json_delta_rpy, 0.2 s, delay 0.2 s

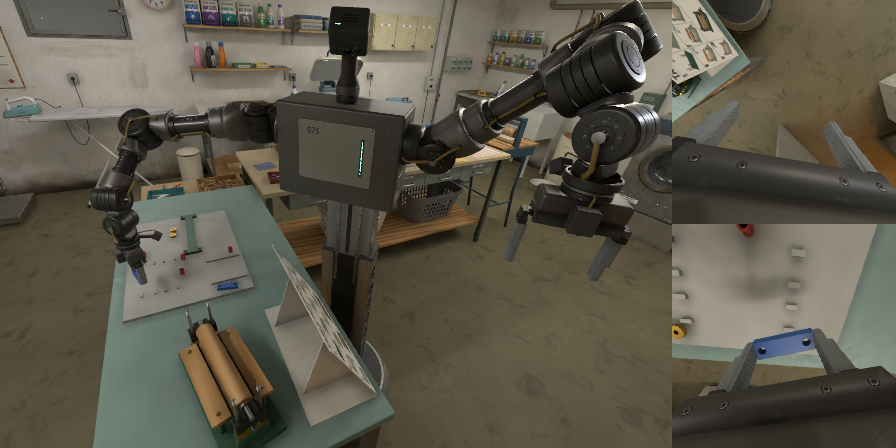R 364 -595 918, 0 0 -100, 42 91 0, 71. L 427 485 1357, 0 0 -100, 0 100 0, 110. Base. Camera 946 292 1668, -81 -28 -52, -35 94 5

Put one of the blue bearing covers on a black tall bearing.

{"right": {"position": {"x": 17.8, "y": 48.9, "z": 19.1}, "rotation": {"roll": 0.0, "pitch": 0.1, "yaw": 11.7}, "grip": 0.52}}
